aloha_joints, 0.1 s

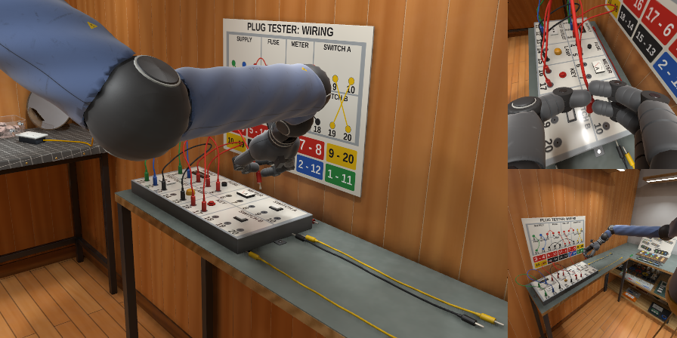R joints 46 38 -55 81 -57 8 123, 856 -97 165, 14 76 -63, 98 -17 1, 0, tips 0 -13 158, 15 4 160, -15 11 161. Torso joints 929. Base. Camera 244 -1148 546, 47 83 -30, 87 -49 1
[0.811, 0.665, -0.958, 1.407, -0.992, 0.132, 2.154, 0.00, 0.000, -0.013, 0.158, 0.015, 0.004, 0.160, -0.015, 0.011, 0.161, 0.929, 0.000, 0.000, 0.000]

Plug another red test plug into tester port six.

[0.655, 0.640, -0.870, 1.425, -0.818, 0.238, 2.118, 0.00, 0.000, -0.007, 0.155, 0.015, 0.000, 0.158, -0.015, 0.004, 0.158, 0.929, 0.000, 0.000, 0.000]
